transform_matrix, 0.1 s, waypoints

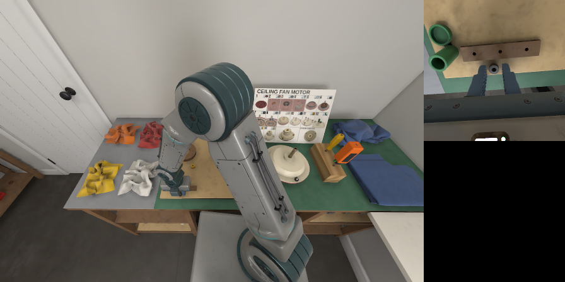R 251 328 33, 0 0 -100, 10 -100 0, 25. Base. Camera 0 158 716, 64 7 -77, 10 -99 0
matrix: 0.995 0.097 0.000 0.251 0.097 -0.995 0.000 0.328 0.000 0.000 -1.000 0.033; gripper: 0.025
base: 0.000 0.000 0.000

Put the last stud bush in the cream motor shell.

matrix: 0.996 0.095 0.000 0.251 0.095 -0.996 -0.003 0.328 0.000 0.003 -1.000 0.027
base: 0.000 0.000 0.001
